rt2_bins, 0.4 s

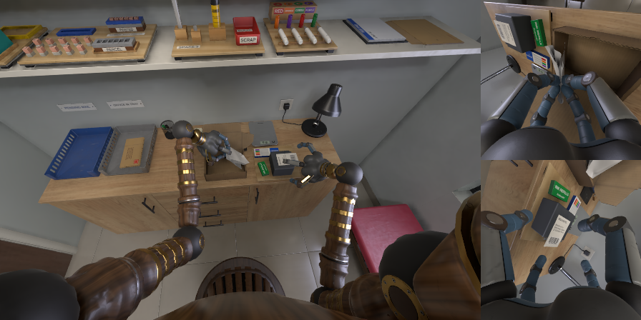R 579 -319 1008, 64 29 -71, 77 -28 58, 147, tips 0 -82 179, 57 0 177, 0 85 179, -63 0 180. L 697 13 989, 19 -57 -80, -73 46 -50, 8, tips 0 14 178, 13 0 177, 0 -14 177, -13 0 177. Base. Head -5 55. Camera 108 -8 1755, 57 -5 -82, -9 -100 0

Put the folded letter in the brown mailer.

0 128 128 128 128 128 128 63 128 128 128 126 128 127 128 128 128 129 128 128 129 157 92 147 129 125 248 128 128 128 128 128 128 128 128 128 128 128 128 128 128 128 128 128
